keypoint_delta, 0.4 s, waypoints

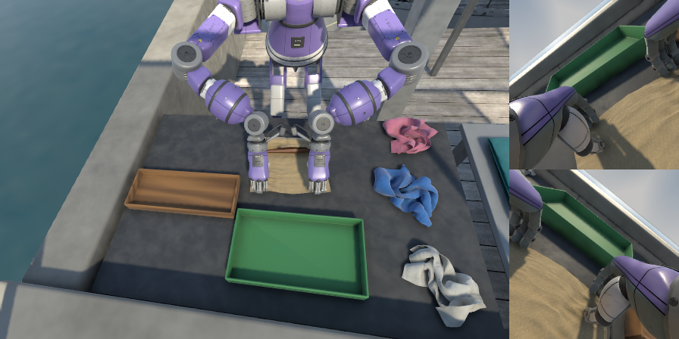R -53 828 455, 0 100 -2, -7 -2 -100, 29, tips 15 25 124, 21 68 125, 4 69 125, -13 69 122. L 114 829 444, 0 100 -2, 7 2 100, 29, tips 15 -25 125, 21 -69 125, 4 -69 125, -12 -70 122. Base. Camera 1647, -9 85 52, 99 11 0

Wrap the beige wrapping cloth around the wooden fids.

R500503500500501504500501496t500500500i500499500m500499500r500500500 L500503500500500496500500505t500500500i500500500m500500500r500500500 B500500500
